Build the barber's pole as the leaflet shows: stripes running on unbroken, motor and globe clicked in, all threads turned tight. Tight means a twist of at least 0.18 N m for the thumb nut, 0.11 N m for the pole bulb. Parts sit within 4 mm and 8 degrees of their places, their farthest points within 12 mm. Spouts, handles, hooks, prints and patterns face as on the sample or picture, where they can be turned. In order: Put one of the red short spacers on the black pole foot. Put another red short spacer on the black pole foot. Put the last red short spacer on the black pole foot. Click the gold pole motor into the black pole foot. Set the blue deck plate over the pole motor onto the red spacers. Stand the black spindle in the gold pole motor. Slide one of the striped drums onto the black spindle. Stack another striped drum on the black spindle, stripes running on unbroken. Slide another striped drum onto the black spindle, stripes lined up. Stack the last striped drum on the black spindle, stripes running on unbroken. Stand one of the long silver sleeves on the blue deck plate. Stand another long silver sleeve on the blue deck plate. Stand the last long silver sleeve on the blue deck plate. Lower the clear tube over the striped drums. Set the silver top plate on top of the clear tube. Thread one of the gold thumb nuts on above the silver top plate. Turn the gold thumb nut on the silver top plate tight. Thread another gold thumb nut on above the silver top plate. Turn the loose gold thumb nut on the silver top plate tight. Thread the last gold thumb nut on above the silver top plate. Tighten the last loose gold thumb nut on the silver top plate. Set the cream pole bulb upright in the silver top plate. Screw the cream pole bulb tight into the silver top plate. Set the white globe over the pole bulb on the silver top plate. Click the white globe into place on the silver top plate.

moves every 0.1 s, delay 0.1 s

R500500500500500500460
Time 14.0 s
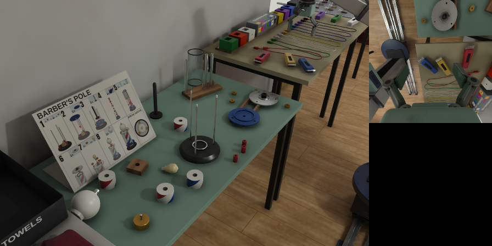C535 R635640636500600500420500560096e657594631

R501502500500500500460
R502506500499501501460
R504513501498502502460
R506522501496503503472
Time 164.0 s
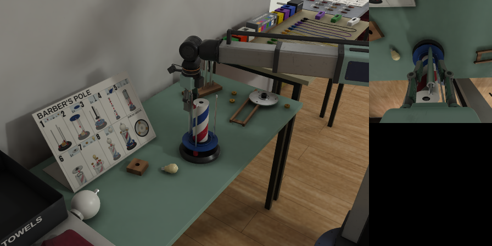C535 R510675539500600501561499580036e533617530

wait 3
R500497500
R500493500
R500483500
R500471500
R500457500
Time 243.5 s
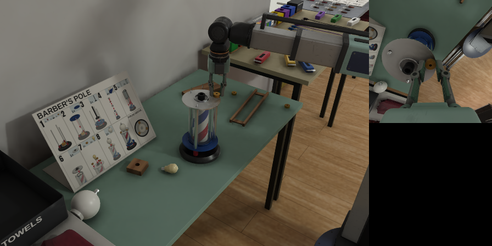C535 R533656531500600500599500488025e557601522

R500500500500575500500
R500500500500575500500
R500500500500575499500
R500500500500575500500
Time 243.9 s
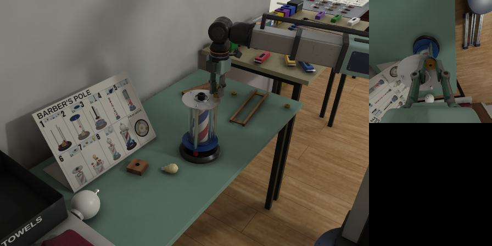C535 R533656531500600500558500419025e557601523

R500500500500572500500
R500500500500552500500
R500500500500530500500
hold
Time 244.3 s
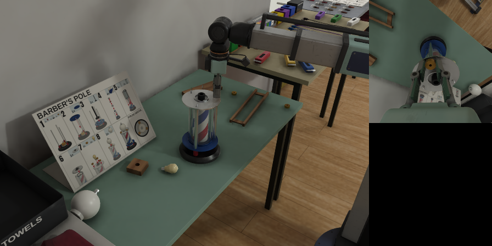C535 R533656531500600500490500401025e557601522

hold
hold
hold
R500500500500476500510
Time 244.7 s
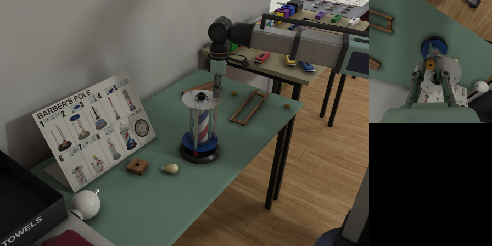C535 R533656531500600500484500401025e557601522

R500500500500453500506
R500500500500434500500
R500500500500428500500
R500500500500426500500
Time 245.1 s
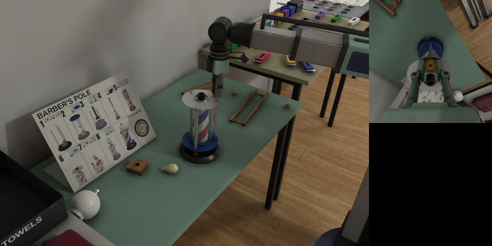C535 R533656531500600500532500405025e557601522

R500500500500425500500
R500500500500425500500
R500500500500425500500
R500500500500425500500
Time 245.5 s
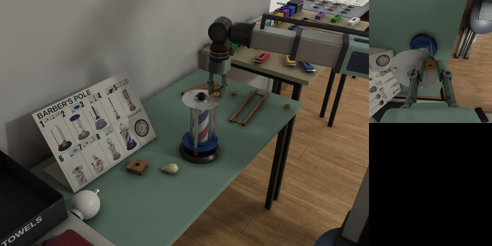C535 R533656531500600500592500460031e557601523

R500500500500425500500
R500500500500425500500
R500500500500425500500
R500500500500425500500
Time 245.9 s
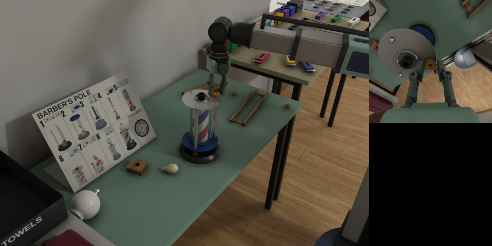C535 R533656531500600500591500541031e557601523

R500500500500425500500
R500500500500425500500
R500500500500425500500
R500500500500425500500
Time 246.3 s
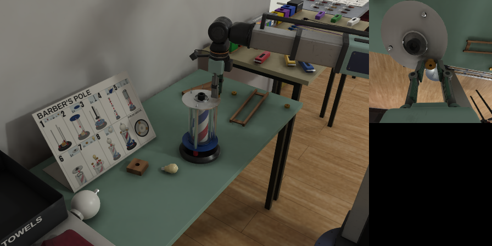C535 R533656531500600500530500595031e557601523

R500500500500425500500
R500500500500425500500
R500500500500425500500
R500500500500425500500
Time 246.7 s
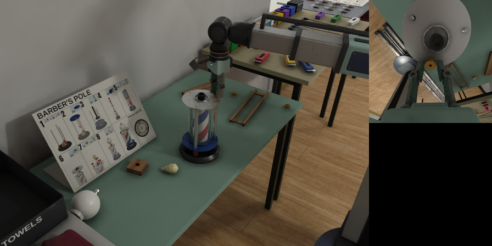C535 R533656531500600500450500586031e557601523

R500500500500425500500
R500500500500425501500
R500500500500425501500
R500500500500425501500
